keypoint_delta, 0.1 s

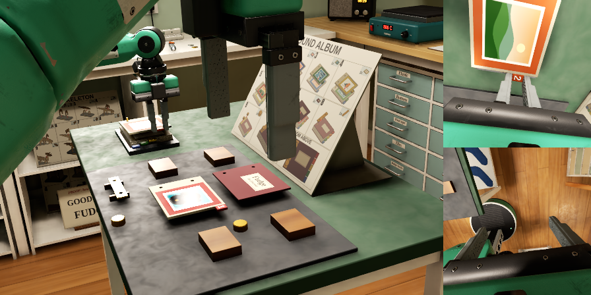R 13 141 419, 0 100 0, 40 0 -92, 110. L -180 416 1239, 3 100 -6, 93 0 36, 19. Camera 474, -2 36 93, 100 6 0

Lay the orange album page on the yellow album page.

R500500500500500500500500500 L500507500482500494517500508
